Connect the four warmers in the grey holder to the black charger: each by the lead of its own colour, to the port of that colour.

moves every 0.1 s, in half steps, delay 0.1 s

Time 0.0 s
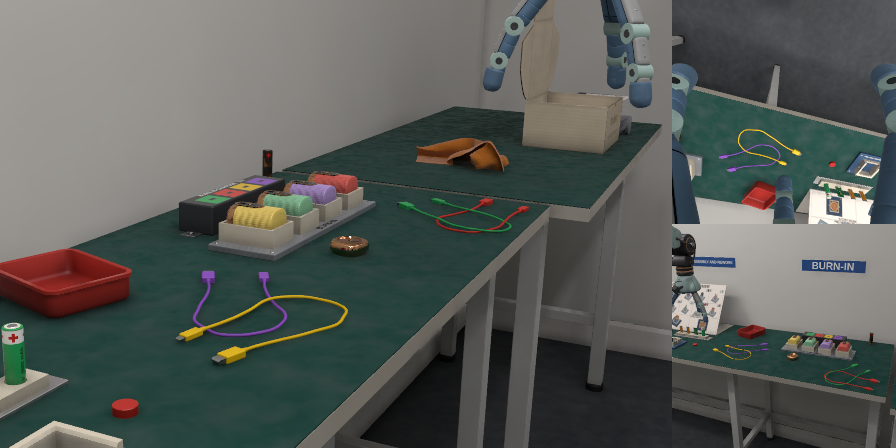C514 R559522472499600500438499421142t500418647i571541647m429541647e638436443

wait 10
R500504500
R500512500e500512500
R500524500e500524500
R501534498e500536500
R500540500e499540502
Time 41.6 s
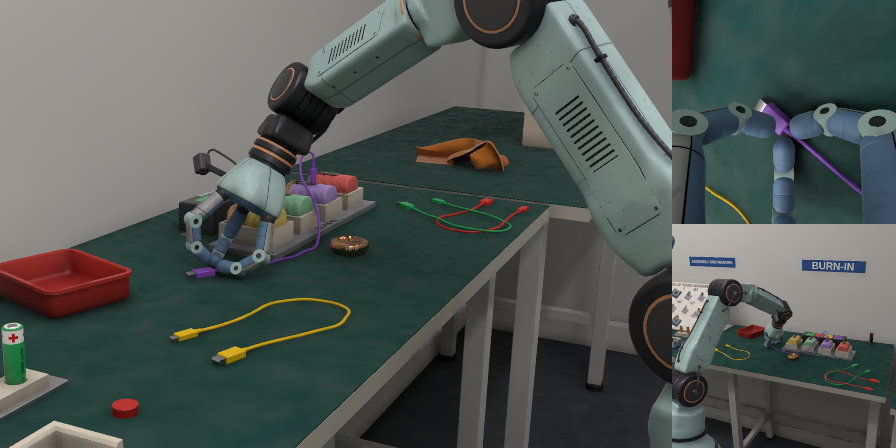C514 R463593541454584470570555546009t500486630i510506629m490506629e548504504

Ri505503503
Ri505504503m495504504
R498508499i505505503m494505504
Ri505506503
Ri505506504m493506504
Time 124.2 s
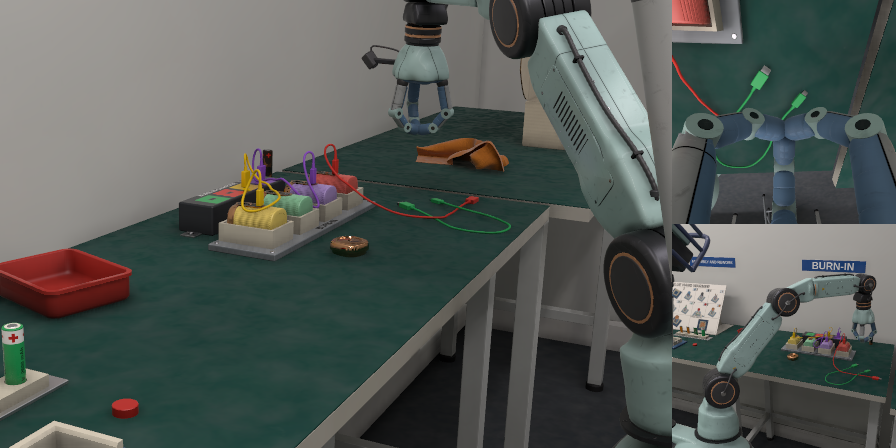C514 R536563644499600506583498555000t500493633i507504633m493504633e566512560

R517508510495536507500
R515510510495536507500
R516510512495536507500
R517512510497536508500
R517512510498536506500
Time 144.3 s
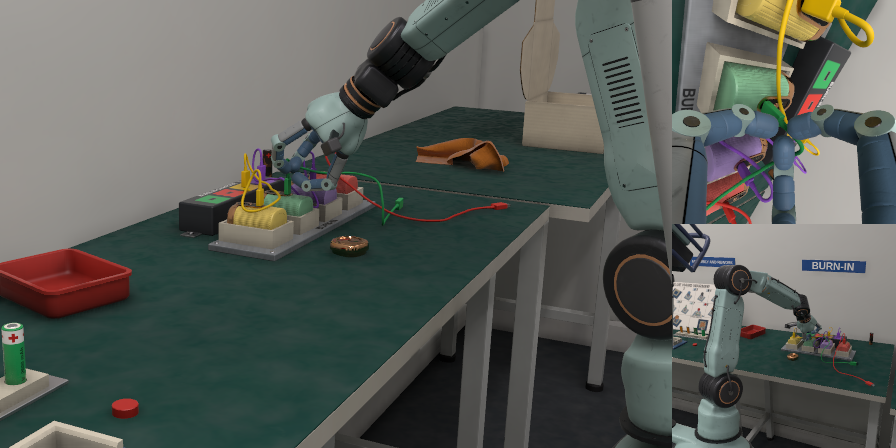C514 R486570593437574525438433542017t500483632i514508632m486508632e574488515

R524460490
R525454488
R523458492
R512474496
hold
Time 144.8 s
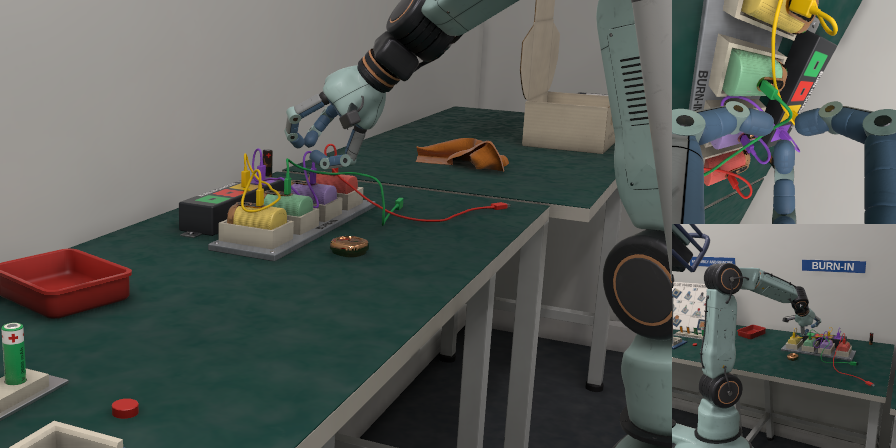C514 R492560590437574525438433542020t500482632i516509632m484509633e579486508

hold
hold
R516490509496496495500t500494500i505503500m495503500
R533484519495490489500
R548490529493486485500
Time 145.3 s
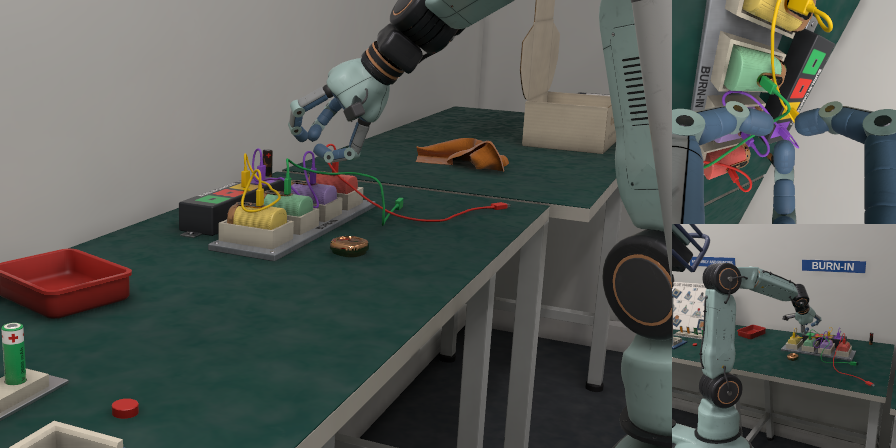C514 R494558592439576522436436541025t500479632i517510632m483510633e578486509

R558498536492482480500
R563504539492480477500
R563506539493478475500i501500500m499500500
R561508538492476473500
R558508536492476473500
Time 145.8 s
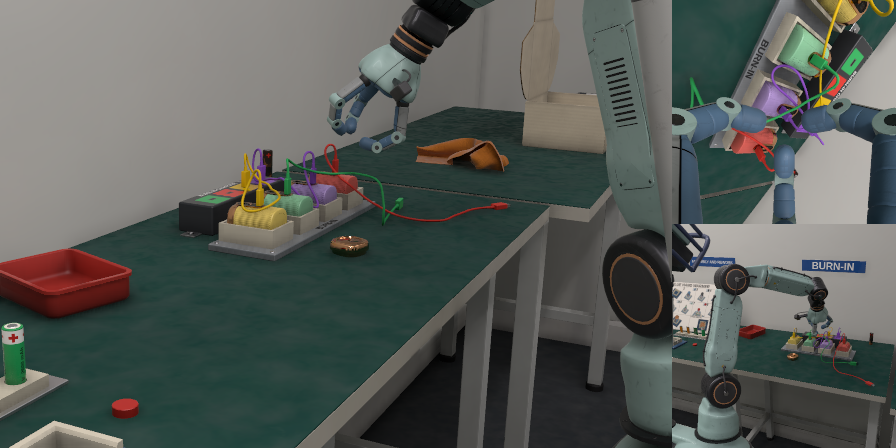C514 R511558601452588507418453531032t500476632i521512633m479512633e573489520

R552508534495476472500
R550506533498476472500
R549506532498476472500
R549506532498476472500
R547506531500476473500
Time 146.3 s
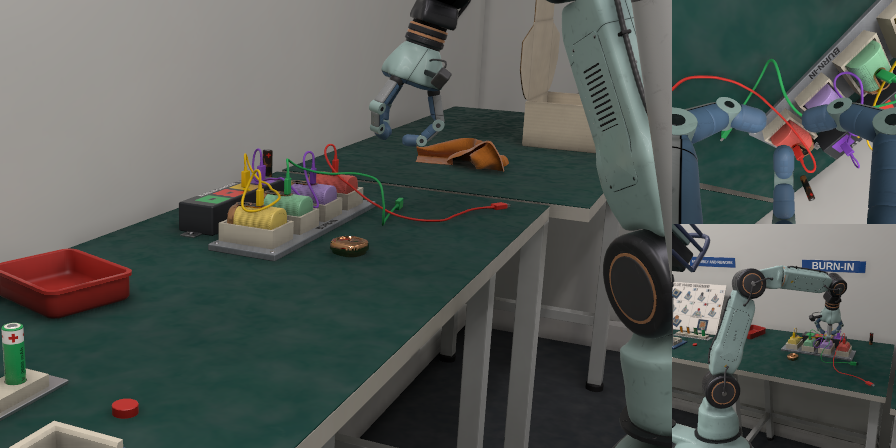C514 R526560610477597495403477512032t500476632i521512633m479512633e570494533

R548506529502476472500
R548506529502476472500
R545506530502478472500
R545506530505478472500
R547506531508476471500
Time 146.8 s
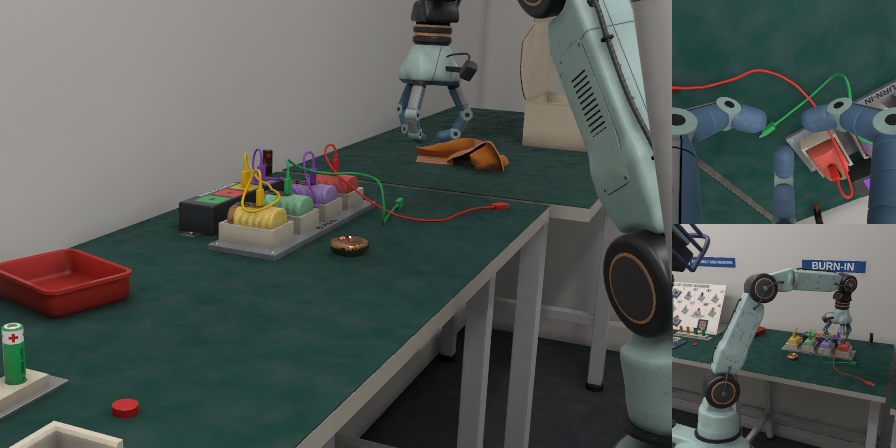C514 R539562618503600495401503490032t500476632i521512633m479512633e568498541

R549506532510474473500
R549508532508476474500
R550510530508476474500
R550514533511476474500
R551522531513476475500
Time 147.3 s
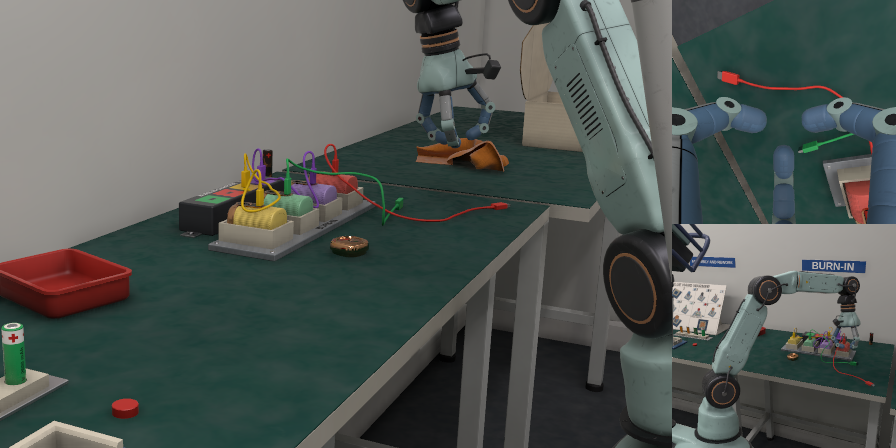C514 R554564627528596506409528469032t500476632i521512633m479512633e567499542

R550530530513476475500
R548544529515478476500
R542556527515480479500
R532562520512484484500
R522564513508488489500
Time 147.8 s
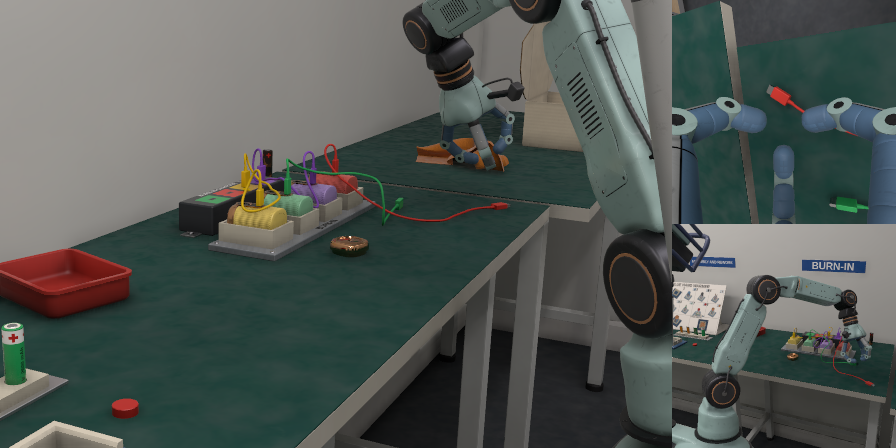C514 R567575636544586525425551457032t500476632i521512633m479512633e567499542

R516558509
R513546506503498500500
R508528503
hold
hold
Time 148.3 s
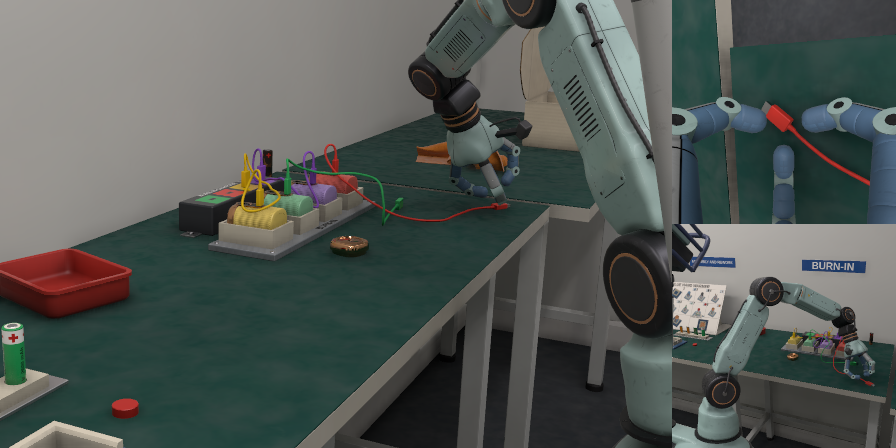C514 R570587638546584529429554455032t500476632i521512633m479512633e566500544

hold
R498506506500498500500t500505500i496498500m505498500
R497512510500496500500
R497516510500496500500i496498500m505497500
R499516509500496500500t500503501i496498500m503498500
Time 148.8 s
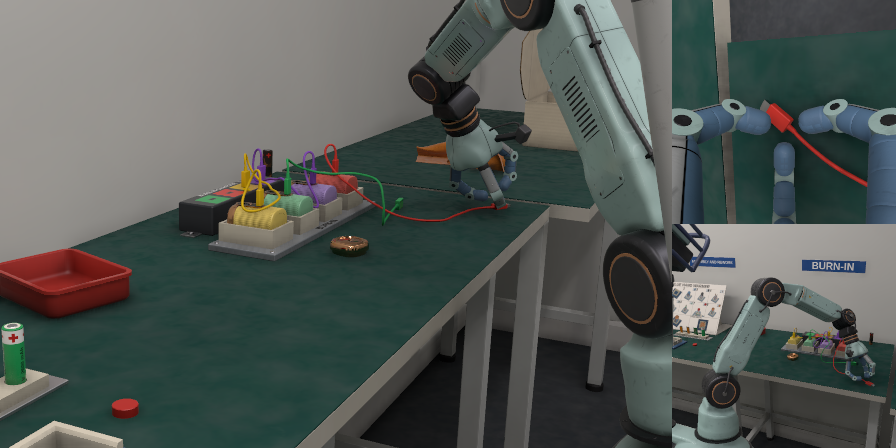C514 R570589640545584530430554454024t500481632i518510633m483510633e566501545

R500516507500496500500t500503498i493496496m507496496
R500518507500496500500t500502500i498499500m501499500
R499518504t500505497i492495495m509495495
R499516502t500499501i501501501m499501501
Rt500499501i502502502m497502502
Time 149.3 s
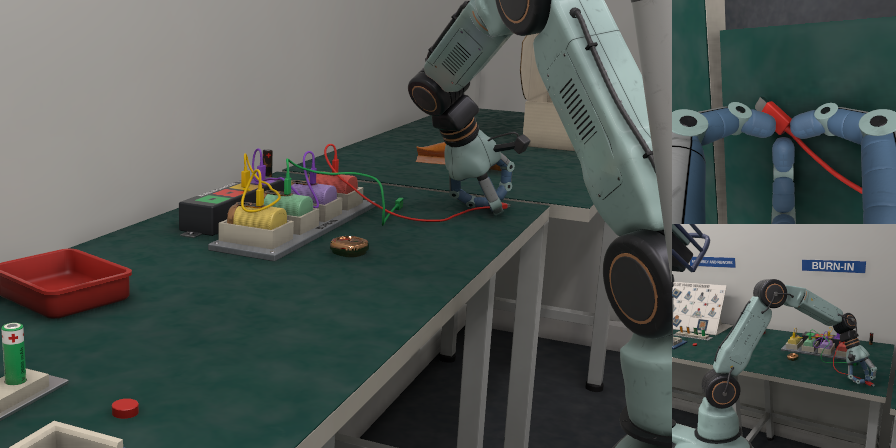C514 R570593641545584531431555452010t500485631i511505629m490505630e565503547

Ri504504504m494505504
Ri505505504m494506504
Ri506505504m494506504
Ri506506504m493507504
R501510498t500505500i499501503m500502503
Ri498500502m502500502
R500510500t500505500i497499501
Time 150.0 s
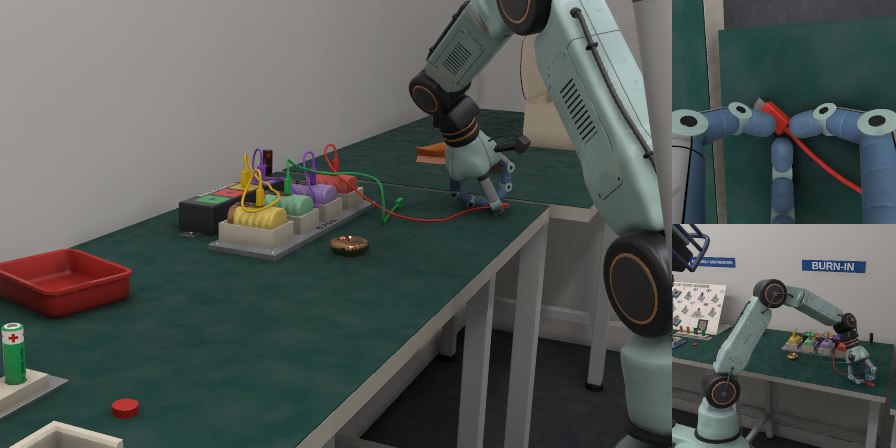C514 R570593641544584531431554452011t500486632i512505632m487505632e565502547

Rt500505500i495499500m505500500
Rt500504500m505500500
R504508501t500499500i497501500m505500500
Rt500503498i494499497m506500497
Ri494499496
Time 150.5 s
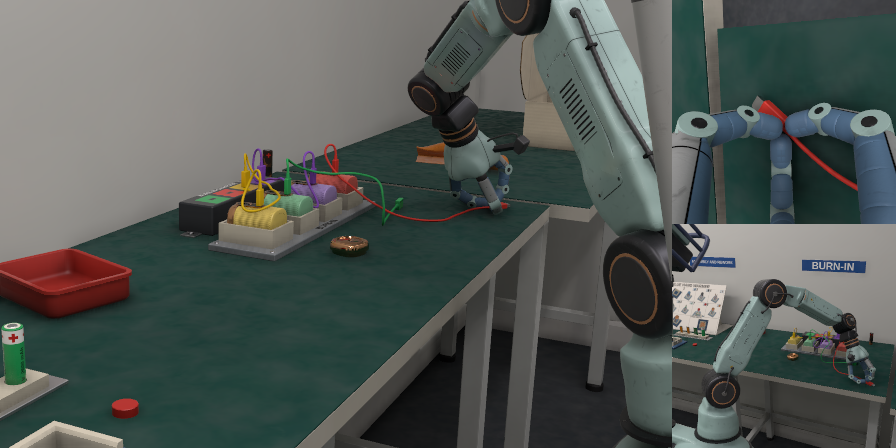C514 R569593641544584531431554452005t500489632i510504633m490503633e565502547

Rm505500497
Ri496499498
Rt500502499i495499497m505500497
R502508501t500503499m505499497
Ri494498497m506499497
R502510501t500503498i493498495m507498496
Rt500504498i492497495
Rm508498495
Rt500505498i491497494
R503504500t500505497i490496493m509497494
R500500500t500506497i489496493m510497493
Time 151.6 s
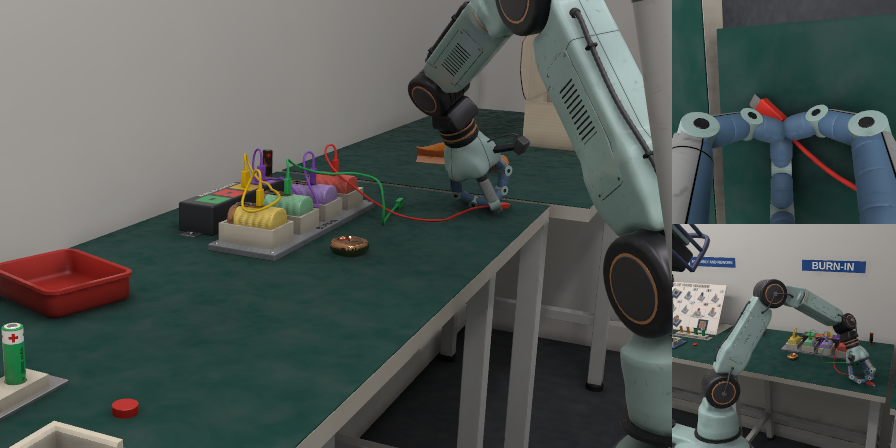C514 R569593641544584531431554452001t500493630i508503631m491503631e565502547

R498494499i489495492m511496493
R497488498t500507496i488495491m512495492
R495480497i487494490m513495491
R495476497t500508495i486493489m513494490
R493474495i485493488m514493489
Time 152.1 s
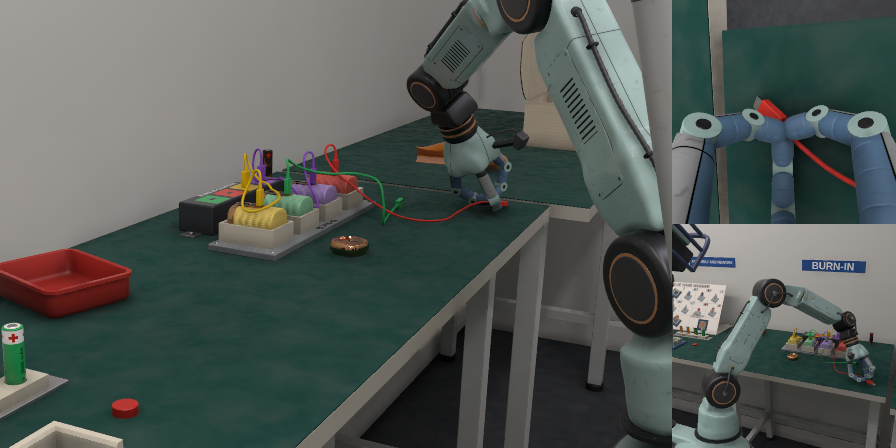C514 R569590640545584531431554452000t500494630i508504632m492503632e565501545

R493472495t500509494
R492470494i484492487m515492488
R492472494t500510493i483491486m516492487
R495480497
Rt500511492i482491484m517491485
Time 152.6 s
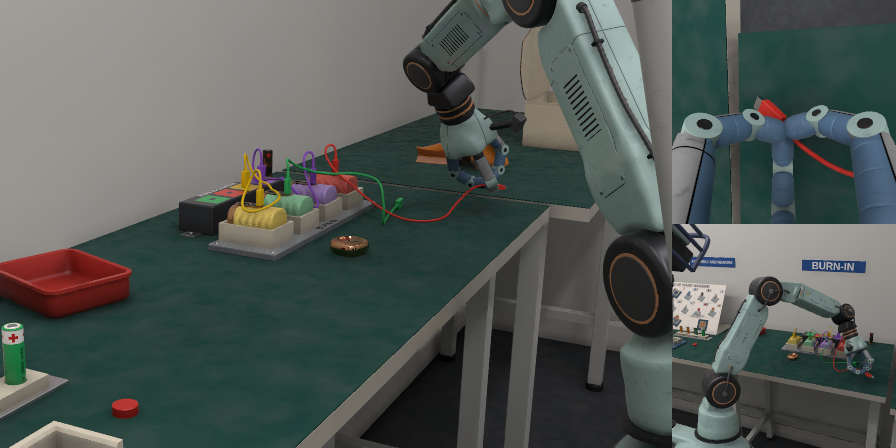C514 R567582639545584531431555452000t500494631i508504633m492503632e566500543

Rt500512491i481490483m518491484
hold
R500498500t500513490i480489481m519490482
R494478498499502502500
R485454497497506505500
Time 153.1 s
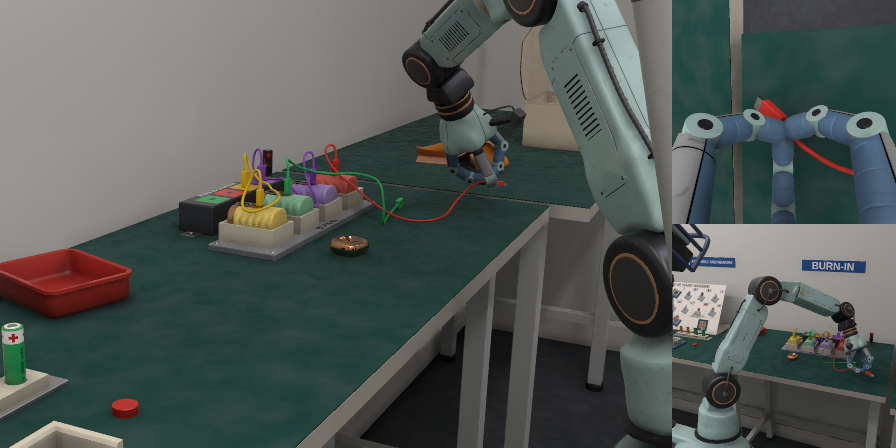C514 R567581639545584531431554452000t500494631i508504633m492504632e566499542

R473438493493510510500
R461434489488514514500
R448440487487520518500t500514489i478488479m521489480
R437454485487522518500t500515487i477487476m522488477
R429464482488522521500t500516487i476487476m523488477
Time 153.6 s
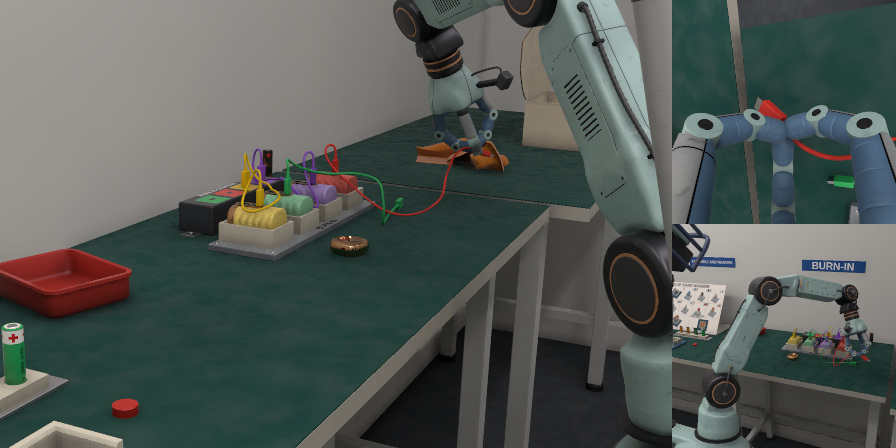C514 R556565636537591518419541458000t500494631i508504633m492504632e565501545

R431476480488524524500t500516486i476487475m523487476
R432482481488524524500t500517486i475486474m524487475
R432486481488524524500t500517485i474486473m525487474
R434488483490524525500
R435488481490524527500t500518484i473486471m526486472
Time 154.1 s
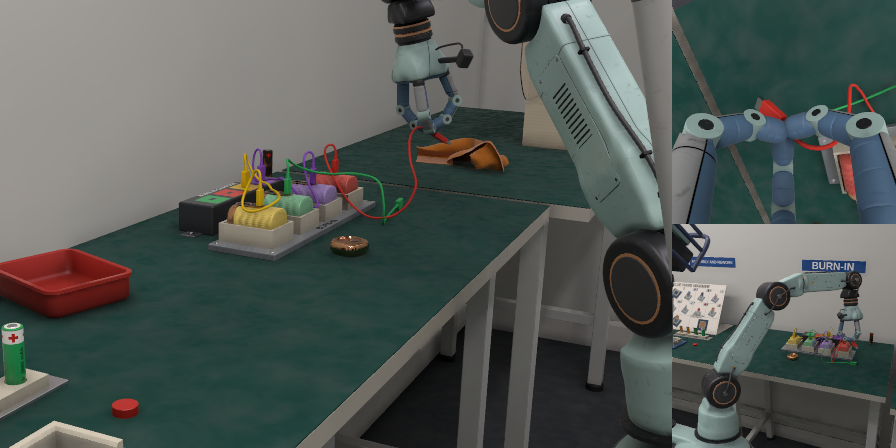C514 R537559630519598502405519474000t500495631i508504633m492504633e562507551

R438488481493524527500
R438490483493524527500t500519482i472485469m526486470
R438492483493524527500
R438492483496524527500
R438494481498524528500
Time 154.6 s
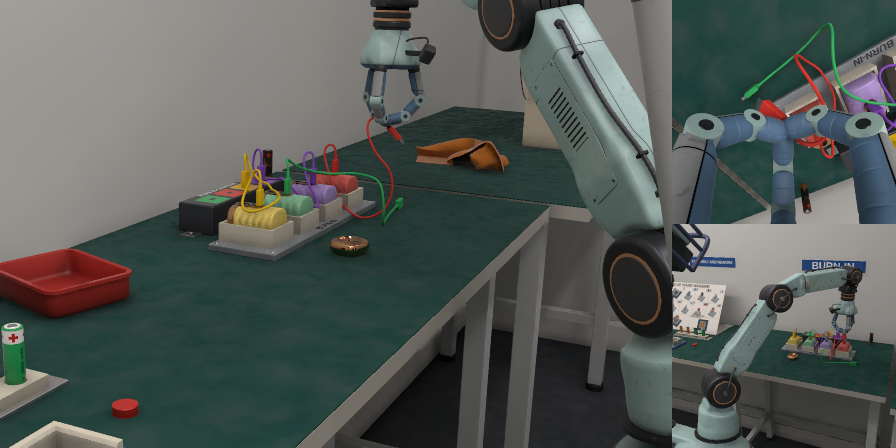C514 R519557625494600494400494495000t500495632i508504633m492503633e561507551

R436496479498524528500
R435496481500524527500
R435498481500524527500
R433500480502524528500
R432502481503524527500
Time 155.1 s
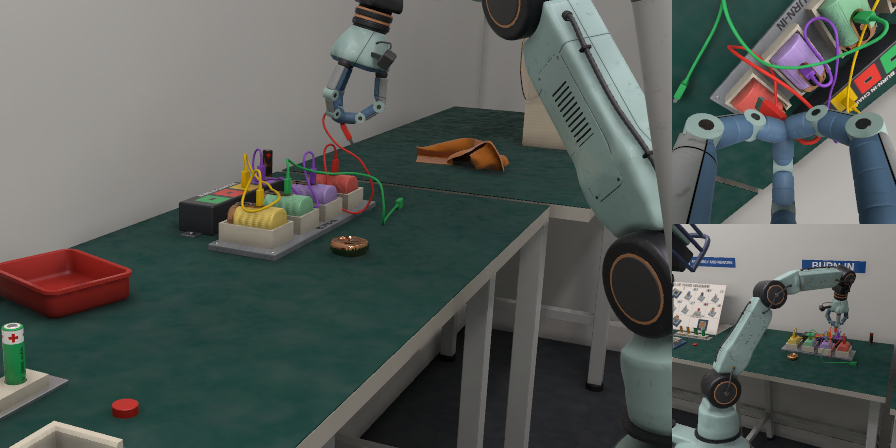C514 R500556619469595497406470518000t500495632i508504633m492503633e562502544

R427502478504524525500
R425502478506522526500
R423504477507522525500
R419506477507522525500
R417514475508520523500
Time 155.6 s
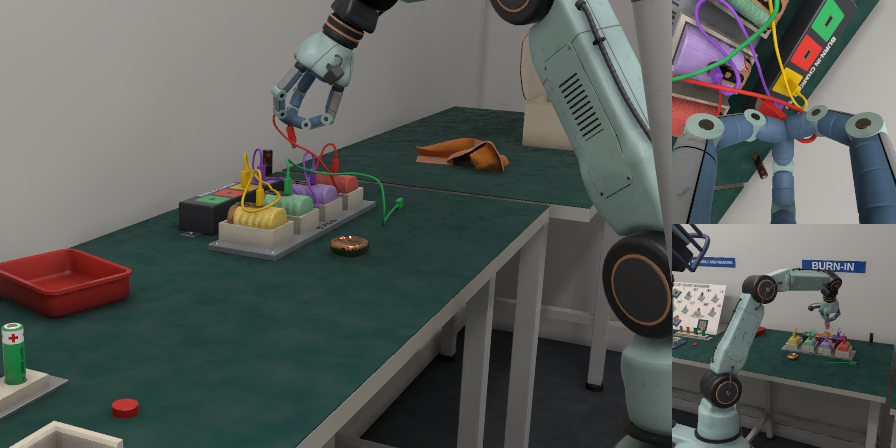C514 R479556614448585511422448535000t500495632i508504633m492503633e561498535

R423526477508518520500
R438538483507514515500
R456544489505508511500
R471544492503504507500
R485538494t500517486i475487475m524487476
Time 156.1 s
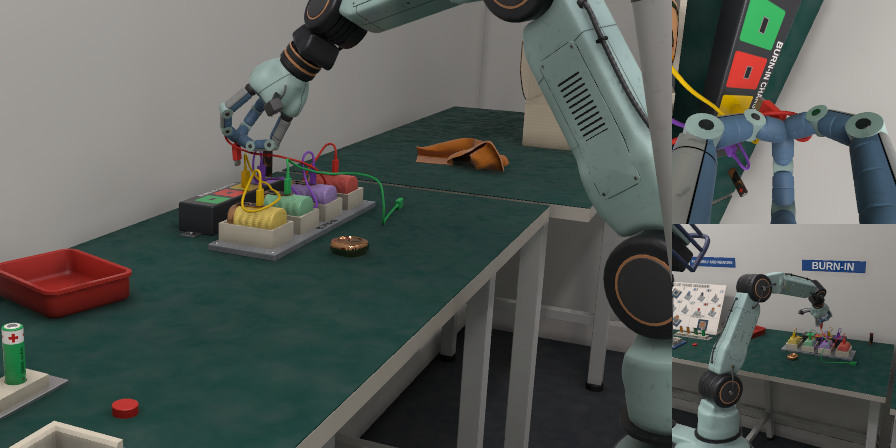C514 R462565609438576522436436541000t500495632i508504633m492503633e557499533

R494522498t500514488i478488479m521489480
hold
Rt500514488
R501500498
hold
hold
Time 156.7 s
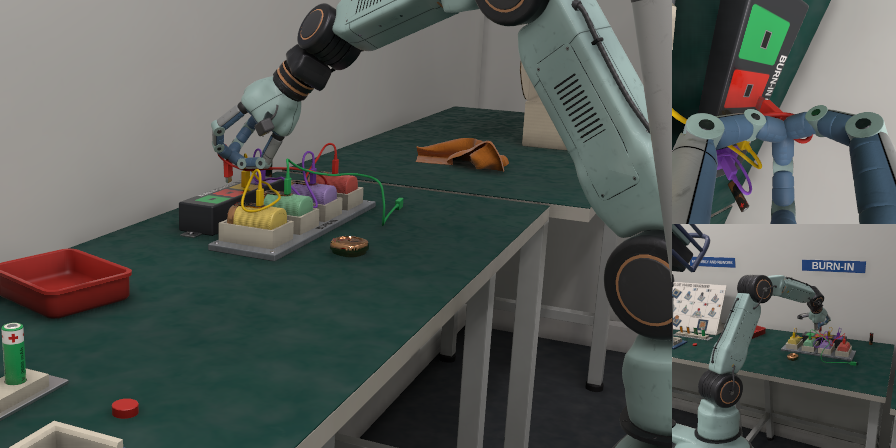C514 R461569609438575523436435541000t500495632i508504634m492503633e557500533

R501506498502504501500
R503510495502508501500
R503512495502506501500
R502512497502504501500
R501510498
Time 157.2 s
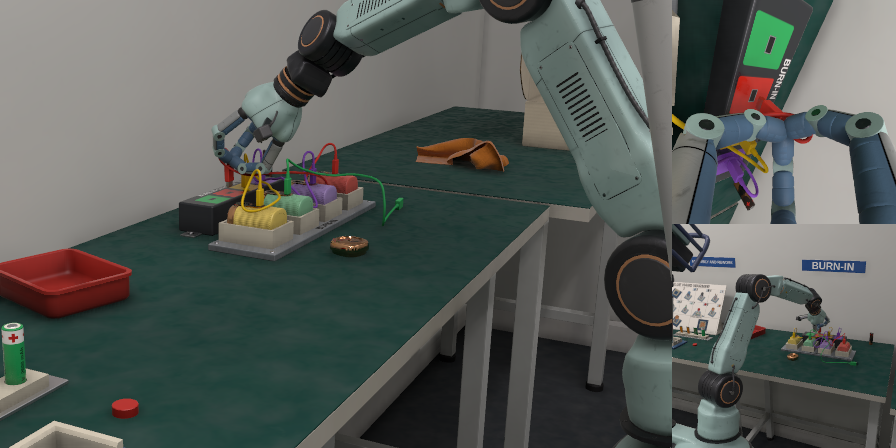C514 R461571608438574526439434543000t500495632i508504634m492503633e557499532

R500508500
R500508500
R500508500
R500506500
R500506500
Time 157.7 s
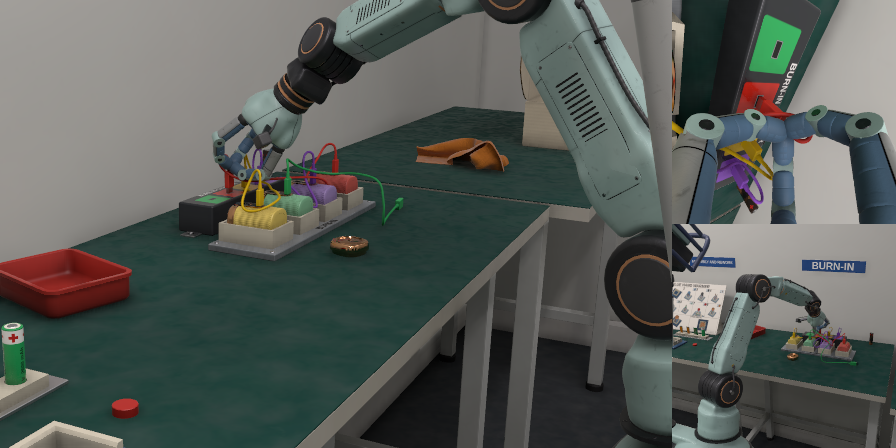C514 R461573608438574526439434543000t500495632i508504634m492504633e557499532

R500506500t500515487i477488477m522488478
Rt500517485i475486474m524487475
Rt500519483i473485470m526486471
Rt500519482i472485468m527485470
hold
R502510501t500519482
R503514500
R501518498
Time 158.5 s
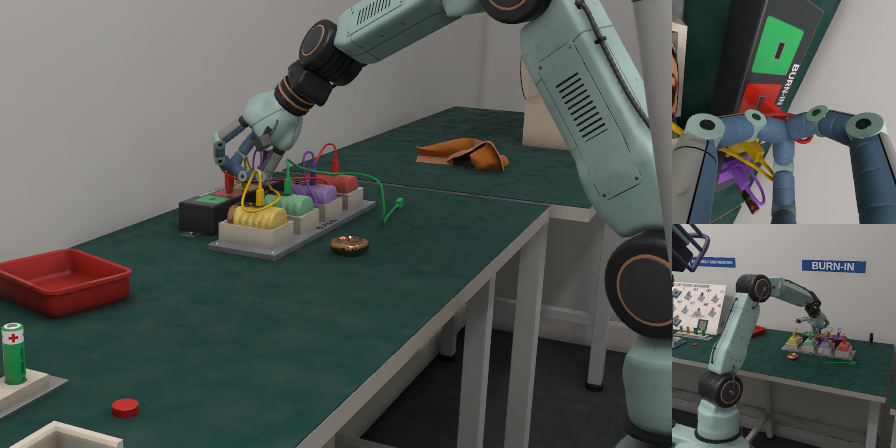C514 R462573608438574527439433543000t500495632i508504633m492504633e557499532

R500524500
R499528502
R499532502
hold
hold
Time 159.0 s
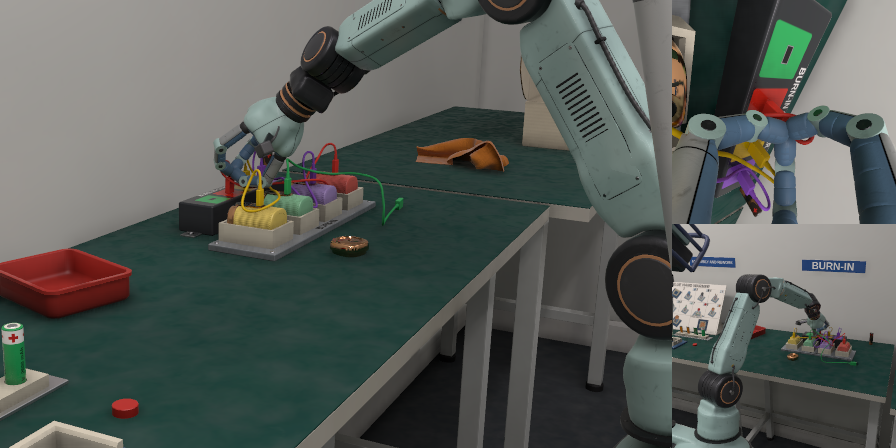C514 R462575608438573527439433543000t500496631i508505633m493505633e557499532

R497514500
R497506500
R497500500
R497494500
hold
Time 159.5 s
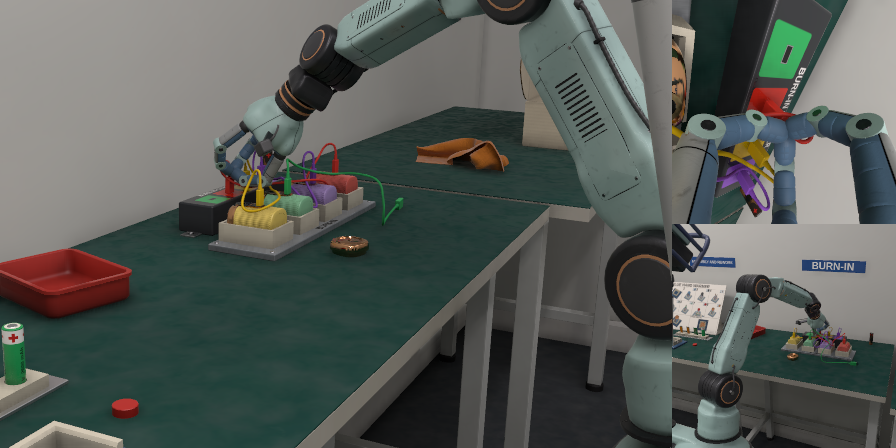C514 R462575608439575526439434544000t500495632i508505634m493505633e557499532

R500494500
hold
hold
hold
hold
hold
